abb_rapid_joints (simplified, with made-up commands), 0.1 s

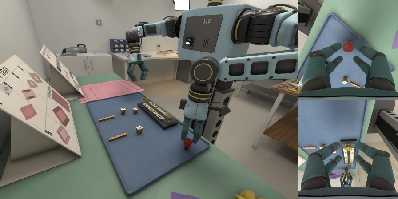R joints 71 79 -84 137 -91 67 56, 330 -183 143, 0 34 -94, -100 0 0, 35, tips 19 -25 131, 19 26 131, -19 25 131, -19 -25 131. L joints 72 70 -96 128 -109 76 101, 352 243 74, 0 0 -100, 76 65 0, 27, tips 19 21 131, 19 -22 131, -19 -21 131, -19 21 131. Torso joints 726. Base. Camera 671 471 374, -49 -75 -44, -85 52 6
T_ROB_R: MoveAbsJ [70.5,79.1,-84.1,137.0,-91.2,66.9,55.5], v10, fine, tool0;
T_ROB_R: g_MoveTo 34.7;
T_ROB_R: Set_thumb [19.0,-25.1,130.8];
T_ROB_R: Set_index [18.6,25.7,130.7];
T_ROB_R: Set_middle [-18.6,24.6,131.2];
T_ROB_R: Set_ring [-18.6,-24.8,131.1];
T_ROB_L: MoveAbsJ [72.4,70.4,-95.9,128.2,-109.1,76.2,100.6], v10, fine, tool0;
T_ROB_L: g_MoveTo 26.9;
T_ROB_L: Set_thumb [18.5,21.3,130.7];
T_ROB_L: Set_index [18.6,-21.8,130.6];
T_ROB_L: Set_middle [-18.6,-21.3,130.8];
T_ROB_L: Set_ring [-18.6,20.8,130.9];
Set_torso [726.0];
Set_base [0.0,0.0,0.0];

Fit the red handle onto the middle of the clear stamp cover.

T_ROB_R: g_MoveTo 34.4;
T_ROB_R: Set_thumb [19.1,-24.3,130.8];
T_ROB_R: Set_index [18.6,25.5,130.6];
T_ROB_R: Set_middle [-18.6,24.4,131.2];
T_ROB_R: Set_ring [-18.6,-24.6,130.7];
T_ROB_L: g_MoveTo 9.0;
T_ROB_L: Set_thumb [18.5,16.7,129.7];
T_ROB_L: Set_index [18.6,-12.8,128.0];
T_ROB_L: Set_middle [-18.6,-12.3,128.3];
T_ROB_L: Set_ring [-18.6,11.3,128.4];
Set_base [-0.1,-0.1,0.0];
